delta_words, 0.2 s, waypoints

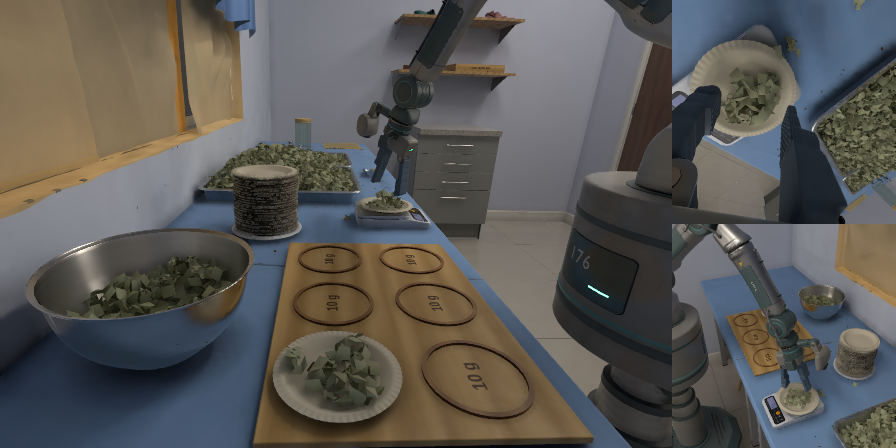R 125 227 1031, -25 93 27, -63 -37 68, 72. Base. Camera 342, 1 33 94, 100 -3 0

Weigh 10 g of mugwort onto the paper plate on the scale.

R right 0 B500500500
